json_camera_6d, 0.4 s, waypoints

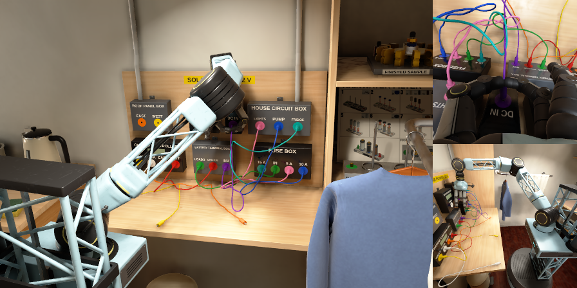R 60 -51 1710, 14 89 44, -97 4 22, 0, tips 0 -13 159, 30 95 176, 0 7 162, -30 95 176. Base. Camera 836, -5 -93 -35
{"arm": {"position": [0.060, -0.051, 1.710], "rotation": [-0.179, 0.462, -0.869, -0.974, 0.043, 0.224], "gripper": 0.000, "thumb": [0.000, -0.013, 0.159], "index": [0.030, 0.095, 0.176], "middle": [0.000, 0.007, 0.162], "ring": [-0.030, 0.095, 0.176]}, "base": [0.000, 0.000, 0.000]}

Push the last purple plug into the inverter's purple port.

{"arm": {"position": [0.058, -0.058, 1.711], "rotation": [-0.160, 0.495, -0.854, -0.976, 0.052, 0.213], "gripper": 0.000, "thumb": [0.000, 0.008, 0.144], "index": [0.030, 0.095, 0.176], "middle": [0.000, -0.026, 0.134], "ring": [-0.030, 0.095, 0.176]}, "base": [0.000, 0.000, 0.000]}
